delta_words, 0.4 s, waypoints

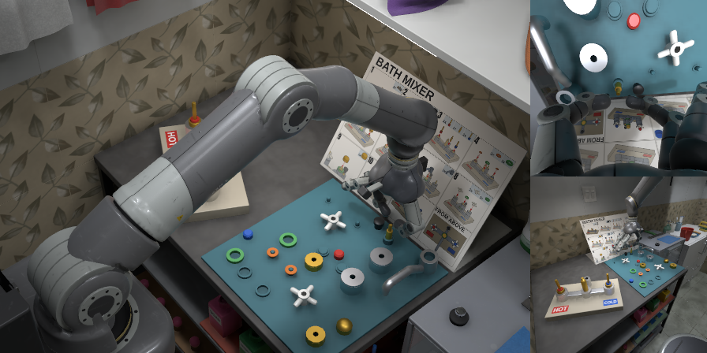R 270 1268 1145, 0 100 1, -52 -1 86, 22, tips 0 -24 158, 30 124 157, 0 21 160, -30 125 157. Base. Camera 1343, 0 71 71, 100 0 0

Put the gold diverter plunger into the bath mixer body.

R left 1 down 32t500499500i500500500m500500500r500500500
